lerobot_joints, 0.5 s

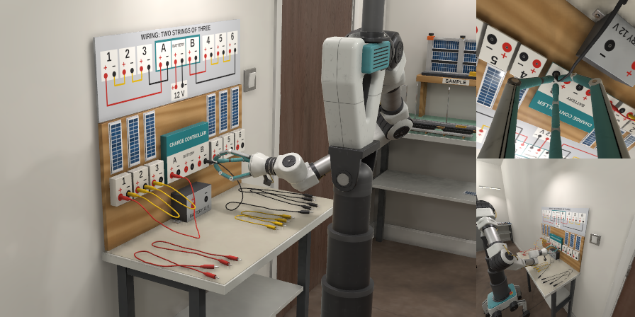R joints 4 51 -48 93 -78 -42 40, 607 -296 969, 100 -1 -9, 1 100 0, 10, tips 0 -11 199, 11 6 198, -10 6 199. Torso joints 514. Base. Camera -626 1631 1631, 49 -83 -27, -86 -51 0
{"j1.pos": 3.6, "j2.pos": 51.0, "j3.pos": -47.5, "j4.pos": 93.0, "j5.pos": -77.9, "j6.pos": -42.2, "j7.pos": 40.0, "grip.pos": 6, "thumb_x.pos": 0.0, "thumb_y.pos": -10.6, "thumb_z.pos": 198.6, "index_x.pos": 10.5, "index_y.pos": 6.5, "index_z.pos": 198.5, "middle_x.pos": -10.1, "middle_y.pos": 6.0, "middle_z.pos": 198.9, "t1.pos": 513.7, "forward.pos": 0.0, "left.pos": 0.0, "turn_left.pos": 0.0}

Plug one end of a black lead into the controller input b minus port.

{"j1.pos": 8.5, "j2.pos": 49.4, "j3.pos": -48.4, "j4.pos": 121.8, "j5.pos": -19.1, "j6.pos": -74.8, "j7.pos": -5.5, "grip.pos": 11, "thumb_x.pos": 0.0, "thumb_y.pos": -15.7, "thumb_z.pos": 199.5, "index_x.pos": 14.1, "index_y.pos": 8.1, "index_z.pos": 199.7, "middle_x.pos": -13.1, "middle_y.pos": 7.5, "middle_z.pos": 199.3, "t1.pos": 513.7, "forward.pos": 0.1, "left.pos": -0.1, "turn_left.pos": 0.0}
